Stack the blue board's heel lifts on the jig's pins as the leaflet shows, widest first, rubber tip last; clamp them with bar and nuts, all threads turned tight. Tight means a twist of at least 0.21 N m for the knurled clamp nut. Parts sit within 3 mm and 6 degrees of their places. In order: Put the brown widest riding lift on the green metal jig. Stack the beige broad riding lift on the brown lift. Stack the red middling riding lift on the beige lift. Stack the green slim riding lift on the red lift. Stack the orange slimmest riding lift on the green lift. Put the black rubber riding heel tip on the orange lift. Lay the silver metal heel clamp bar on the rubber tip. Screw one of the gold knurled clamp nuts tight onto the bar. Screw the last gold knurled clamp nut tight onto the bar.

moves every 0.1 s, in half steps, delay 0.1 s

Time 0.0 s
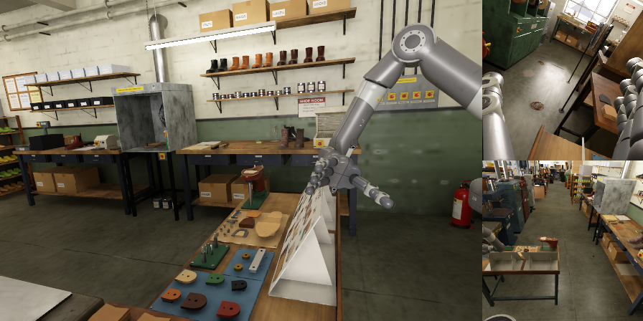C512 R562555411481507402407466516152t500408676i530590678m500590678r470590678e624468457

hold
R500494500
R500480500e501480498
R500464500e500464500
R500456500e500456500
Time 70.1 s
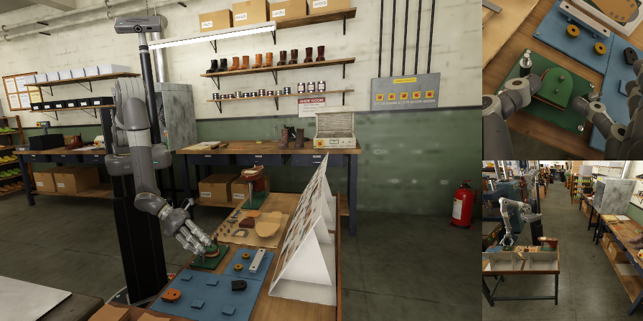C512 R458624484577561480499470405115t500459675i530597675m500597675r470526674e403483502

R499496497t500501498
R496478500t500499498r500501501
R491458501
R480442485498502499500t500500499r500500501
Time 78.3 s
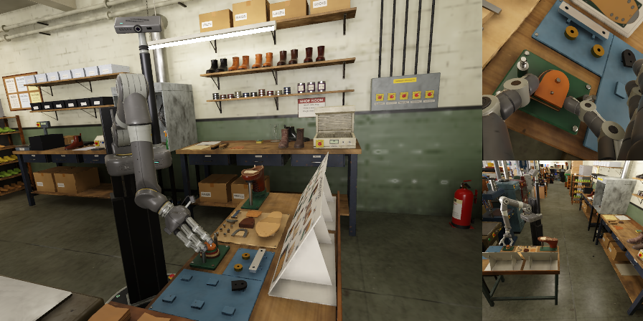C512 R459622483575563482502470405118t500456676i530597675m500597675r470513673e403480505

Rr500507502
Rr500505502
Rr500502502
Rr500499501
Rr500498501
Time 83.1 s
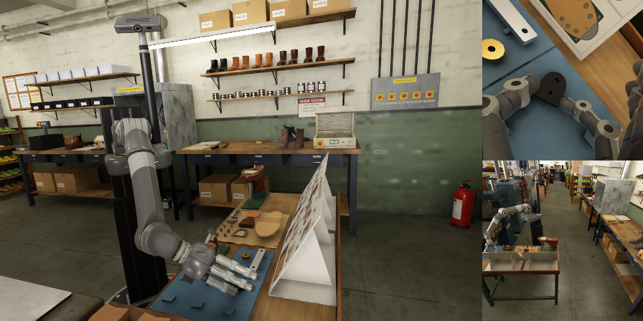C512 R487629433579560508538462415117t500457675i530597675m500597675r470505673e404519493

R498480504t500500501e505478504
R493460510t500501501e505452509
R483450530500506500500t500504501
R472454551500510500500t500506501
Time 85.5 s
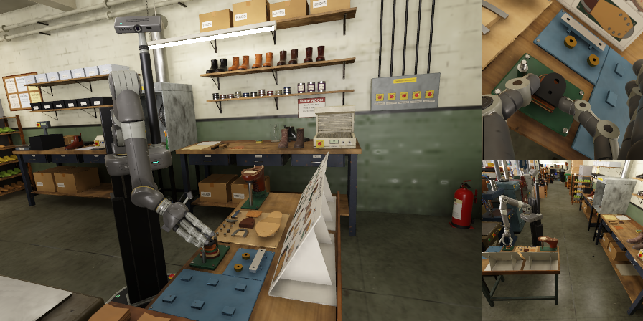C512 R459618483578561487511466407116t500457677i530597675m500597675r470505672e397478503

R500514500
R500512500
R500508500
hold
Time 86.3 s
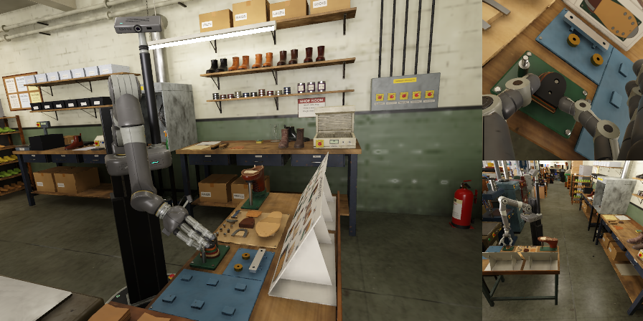C512 R459620483579560487511466407118t500456676i530597675m500597675r470505672e398481501

Rt500485500
Rt500492500r500508503
Rt500499500r500508503
Rr500508503
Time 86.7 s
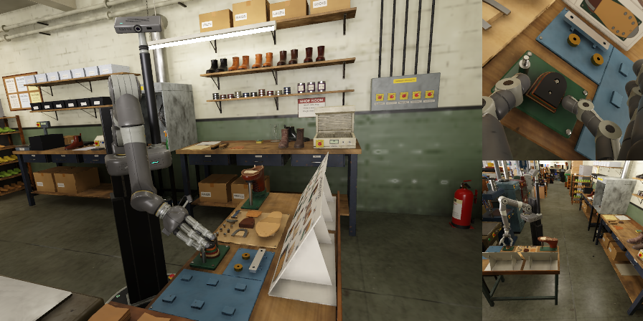C512 R459620483579560487511466407131t500443676i530597675m500597675r470511676e398481501

Rt500503500r500508502
hold
Rr500506501
Rt500501500r500505500
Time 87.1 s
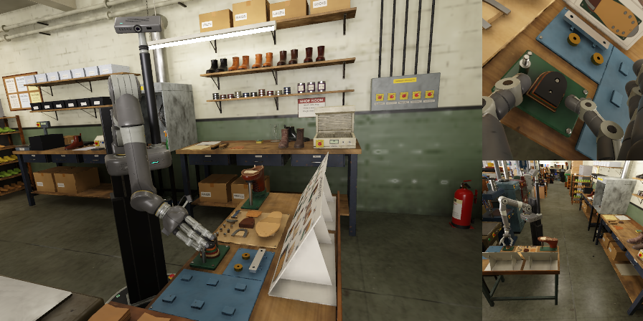C512 R458620483579560487511466407128t500446676i530597675m500597675r470516676e398481501

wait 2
R497480501t500479500i500480503m500480503r500567500
R497460503501500498500t500472499i500488502m500488502r500583495
R520446493503506499500t500473500r500588489e492454525
R558442470503510499500i500502500m500502500r500582482
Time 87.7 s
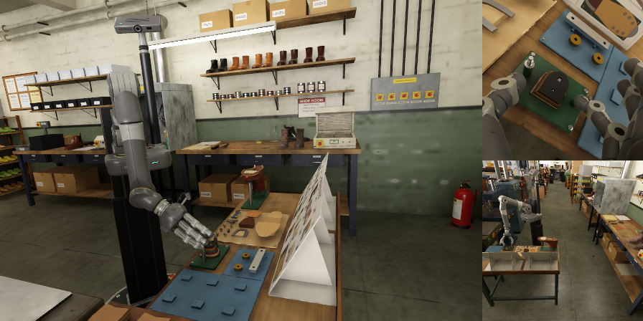C512 R456617485578561488511467406128t500432677i530583678m500583678r470534680e396477503

R590458456503512497500t500491499r500569480
R593482470507516499500t500494499r500500501
R593492470509520499500t500495499r500477511
R594506468509520499500t500498500r500473513
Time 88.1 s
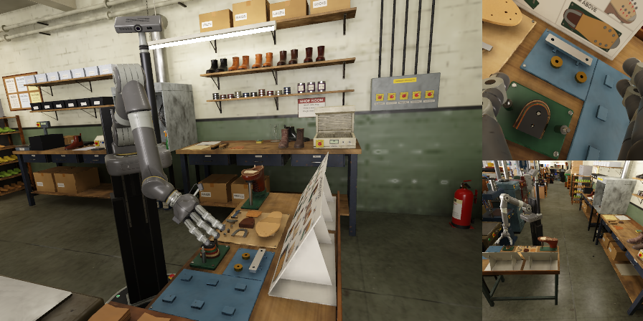C512 R472608478577561482500471404146t500416676i530585678m500585678r470612665e401471510

R594522468508520501500
R589532469506520501500e551544507
R581536474506518501500
R571536476506516501500
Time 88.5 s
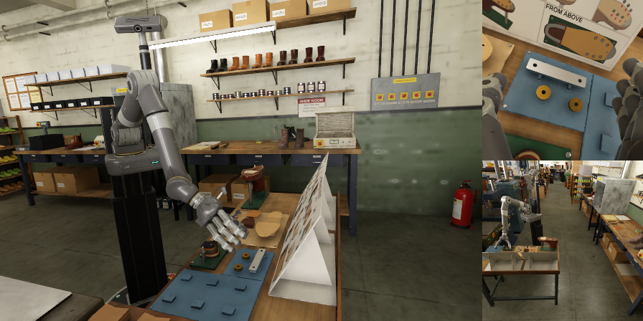C512 R495614470574562474484479404148t500413676i530585678m500585678r470586678e414481512

R555528482504512500500
R538520488502510501500r500499500
R518510494
R504504500500502500500
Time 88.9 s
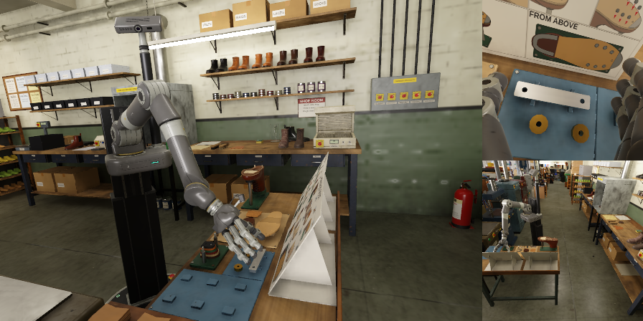C512 R505619467572564471477482404148t500414676i530585678m500585678r470585678e420486513

hold
hold
hold
R498514499
R499530497
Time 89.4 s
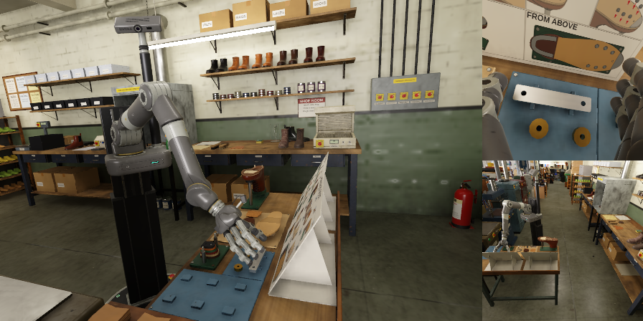C512 R506620467571564470476482405148t500413676i530585678m500585678r470584678e421487513

R499538497
R496536498
R495526496e498522488
R496514494
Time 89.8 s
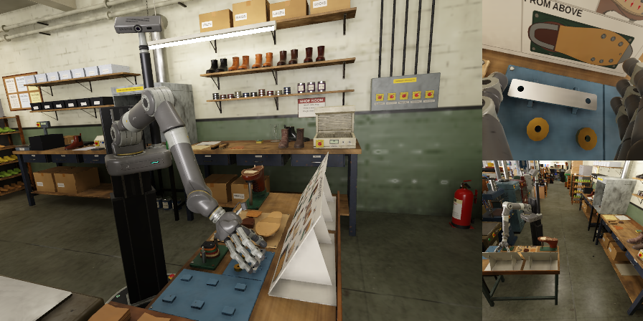C512 R505628466571564471476482404148t500413676i530585678m500585678r470584678e422494511

R498508495
hold
hold
hold
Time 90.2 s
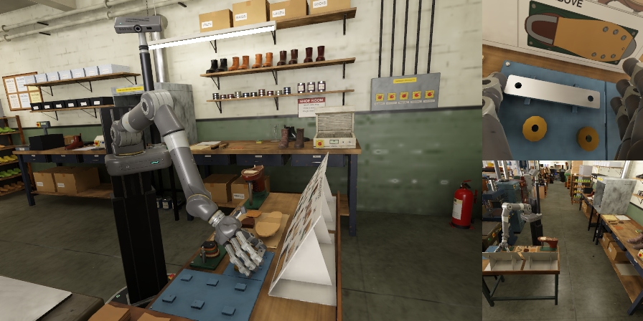C512 R505629465571564470476482404148t500413676i530585678m500585678r470584678e422495510

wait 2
Rt500502499r500494501
Rr500487503
Rr500487503
Rt500503500r500487503
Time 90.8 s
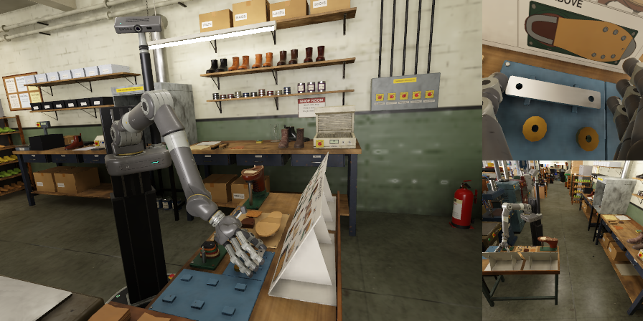C512 R505629465571564470476482405147t500415676i530585678m500585678r470576680e422495511

Rt500504501r500487502
Rr500487502
Rt500504501r500487502
Rt500503500r500487501
Rr500487501
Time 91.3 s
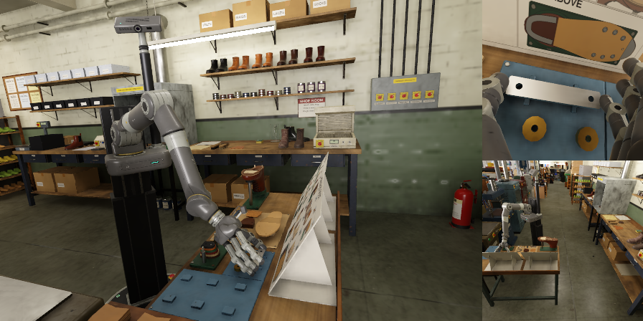C512 R505629465571564470476482405146t500416676i530585678m500585678r470566682e422495511

R499500502
Rt500507502
Rt500510503
R500496500
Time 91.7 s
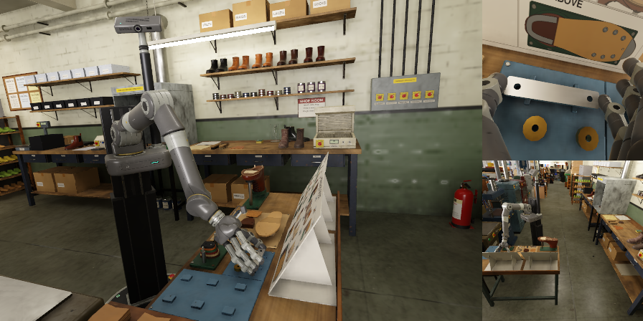C512 R505629465571564470476482405147t500415674i530585678m500585678r470564682e422495511

R498476499
R495452502
R479428508
R459418515e461416516
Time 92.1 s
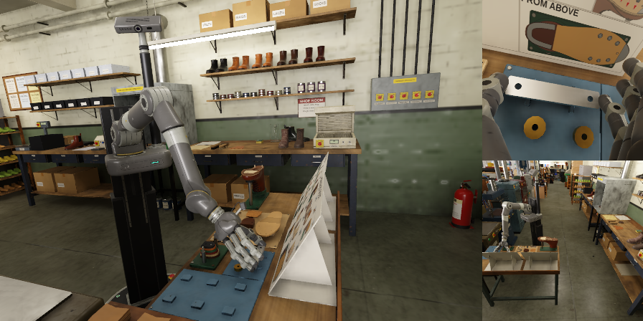C512 R504624466571564470476482405146t500416675i530585678m500585678r470565682e421490512

R430436527e457422514
R411462536502502501500e459440509
R419484531
R440496524
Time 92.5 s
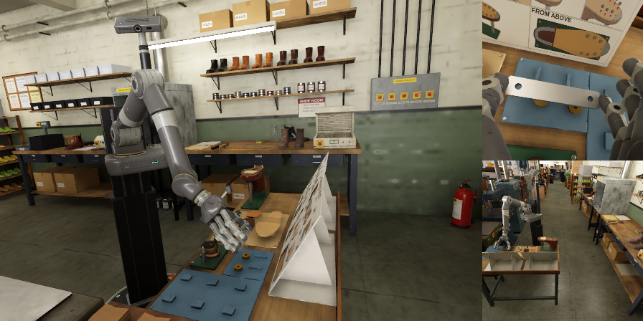C512 R490610471571564470475482405146t500416675i530585678m500585678r470565682e413474515

R446502520
R443504521
R429504529
R417506532e474492489
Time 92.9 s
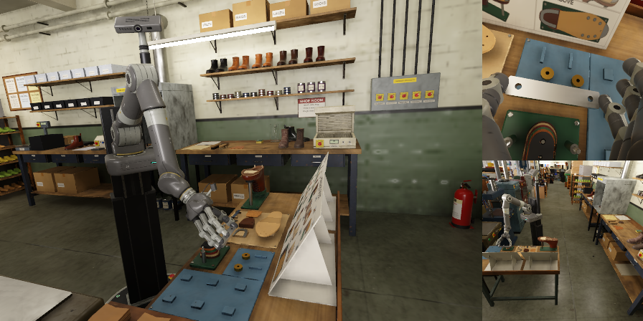C512 R475610477571564470475482405146t500416675i530585678m500585678r470565682e408470515

R429510529e478500486
R451514518e487506486
R476510510500502500500e495506491
hold
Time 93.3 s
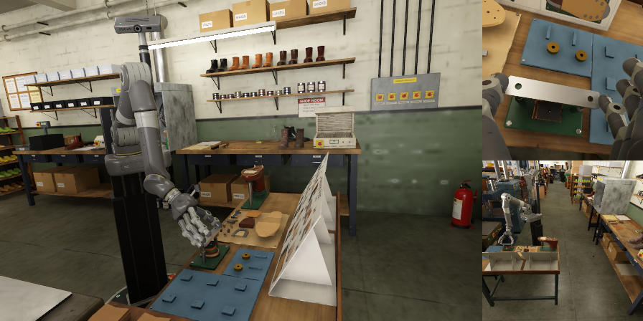C512 R462612482571564470475482405146t500416675i530585678m500585678r470565682e405470513

hold
hold
R500506500500498500500
R500510500
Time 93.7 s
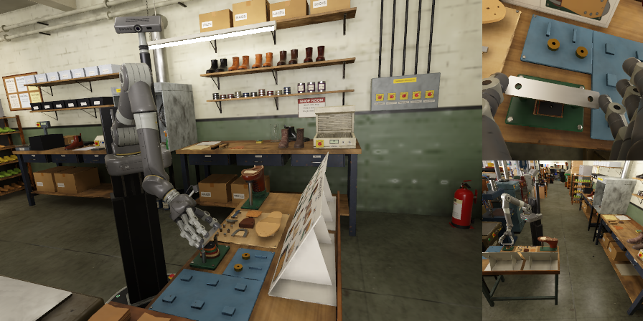C512 R462612483571564469474482405146t500416675i530585678m500585678r470565682e405470512

R500512500
R500512500
R499514502
R499516502
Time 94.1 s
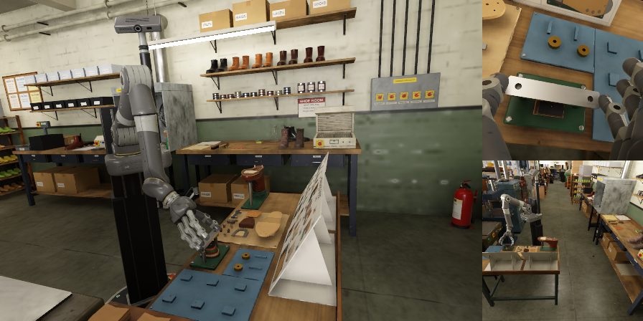C512 R462615482571564469475482405146t500416675i530585678m500585678r470565682e406472511

R500518500
R500516500
R500508500
hold
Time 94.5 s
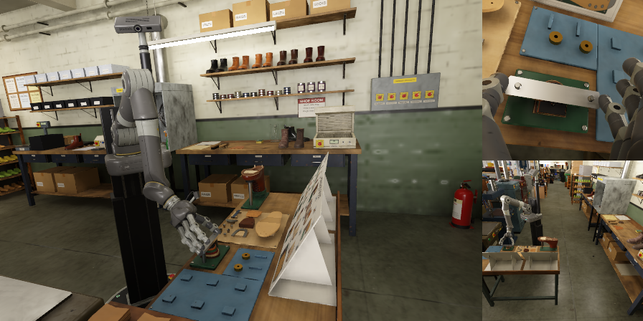C512 R462619483571564470475482405146t500416675i530585678m500585678r470565682e407476510

R500500500
hold
Rt500503501r500494501
Rt500502501i500507498m500501500r500500501
Rt500498501i500518493m500503500r500515498
Rt500497502i500529487m500504500r500543486
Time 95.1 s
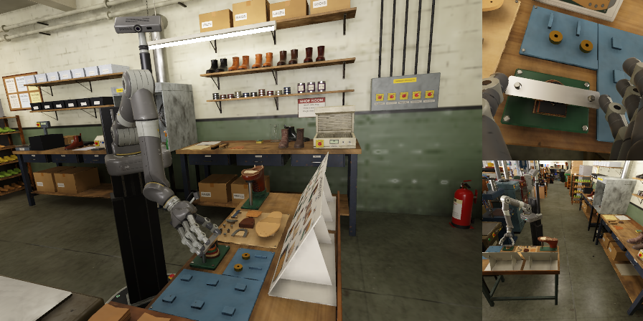C512 R462619483571564469475482405147t500415675i530586678m500585678r470566682e408476510

Rt500495502i500526486m500504500r500546482
Rt500495501i500518489r500541479
Rt500495499i500513490r500521487
Rt500497499i500509493r500513490
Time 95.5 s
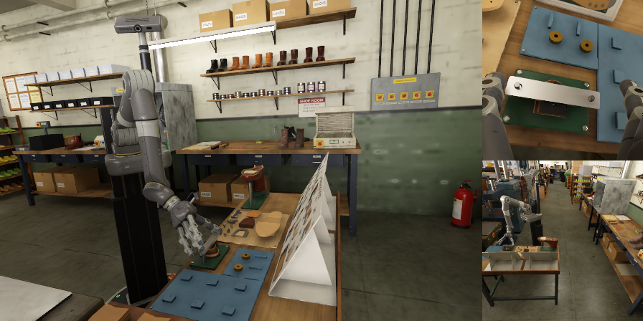C512 R462619483571564469475482405152t500410677i530616664m500590678r470612666e408476510

hold
Rr500502498
Rr500503498
hold
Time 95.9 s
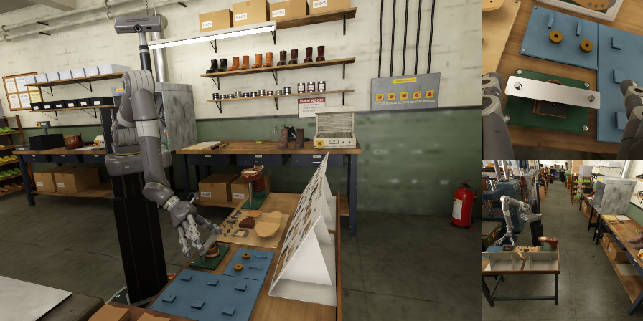C512 R462619483571564469475482405152t500407676i530625657m500590678r470623659e408476510

Rt500503500m500497500r500502498
R502482505499498502500t500511500m500489500
R505460509499496502500t500512500m500488500
R509456504498482506500t500510499m500489499
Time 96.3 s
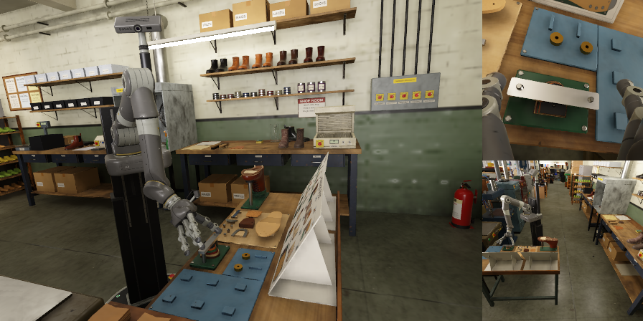C512 R462616483571564470476482405146t500414677i530625657m500583679r470625656e407475511

R512466497496464509500t500508499m500489499
R513482484495454513500t500507500m500489500e455480489
R514494482496450516500t500507500m500487500e451494477
R512498481496452516500t500507500m500487500e457504473
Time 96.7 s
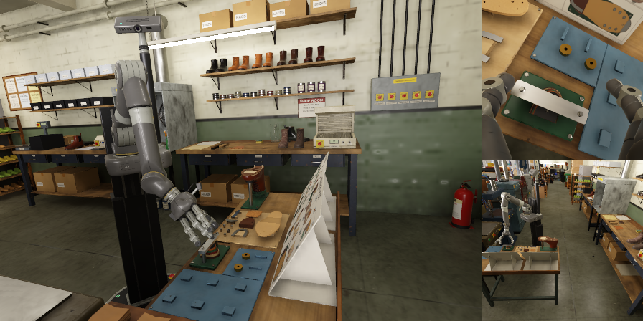C512 R466610482571570490509477403119t500425676i530625657m500567678r470625657e398467511

R510498481495454513500t500507499m500488500e488506486
R510500481495456513500t500508499m500488500e524510504
R513500484496456514500t500508499m500488500e537514509
R516498483496454514500t500509500m500488500e538520508
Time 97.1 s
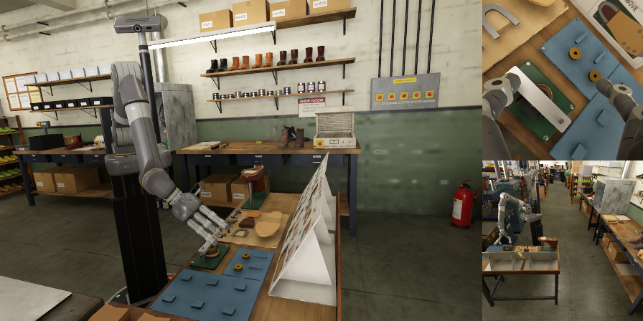C512 R468610479565576508539476411098t500432676i530625657m500554678r470625657e399468510

R514500482496452516500t500510500m500488500
R514500482495450517500t500510500m500488500
R518500484493448517500t500510500m500488500
R518500484493446517500t500510500m500495500
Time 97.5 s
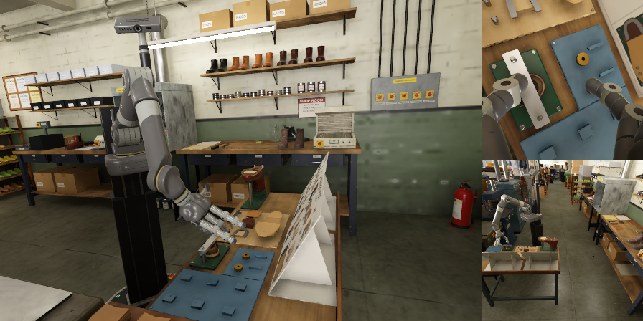C512 R471610475546584528575480437071t500444676i530625657m500538678r470625657e410476512

R518500484493446517500t500512500m500495500
R518500484494448515500t500512500m500496500
R518502484493448512500t500512500
R518506484490448509500t500512500m500498500
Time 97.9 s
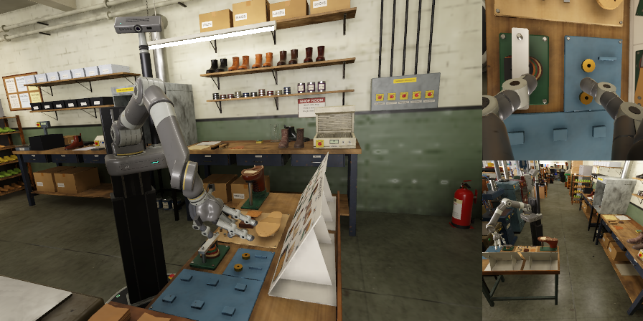C512 R474610472526589538594486468055t500455676i530625657m500533678r470625657e416484511

R517508486488446503500t500502500m500496499r500499501
R516510487486446498500t500507499i500497503m500486497r500495504e527534507
R517512486484448496500t500504500i500499500m500501500r500499500
R518512488484450496500t500508499i500499501m500494499r500498502
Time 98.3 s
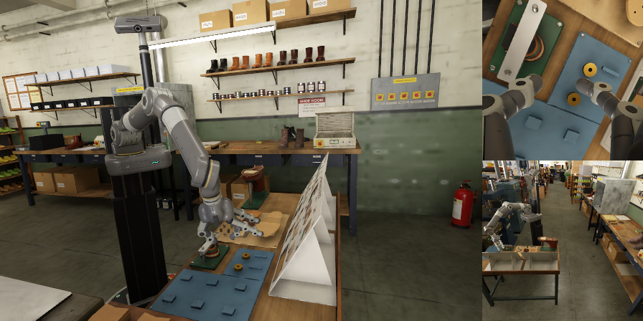C512 R478612469509593535599487510040t500463675i530624658m500525676r470622659e422493512

R516514487483448493500t500502501i500502498m500508502r500503497
R514512487483448493500m500505501
R514512487485448494500
R516514487483448493500i500502498
